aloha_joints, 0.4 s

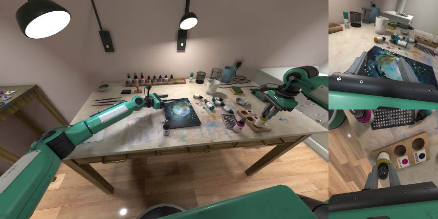R joints 120 94 -109 103 -89 100 115, 432 -613 111, 0 1 -100, 96 -27 0, 22. L joints 69 17 -78 79 121 -18 128, 697 -163 89, 27 -95 -17, -96 -28 2, 72. Torso joints 482. Base. Camera 137 -19 501, 74 -15 -66, -20 -98 0
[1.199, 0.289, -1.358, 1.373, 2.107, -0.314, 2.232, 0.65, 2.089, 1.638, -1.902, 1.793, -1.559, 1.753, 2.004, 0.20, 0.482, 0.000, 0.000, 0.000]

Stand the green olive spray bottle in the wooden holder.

[1.199, 0.289, -1.358, 1.373, 2.107, -0.314, 2.232, 0.65, 2.072, 1.642, -1.911, 1.796, -1.566, 1.729, 2.002, 0.00, 0.482, 0.000, 0.000, 0.000]
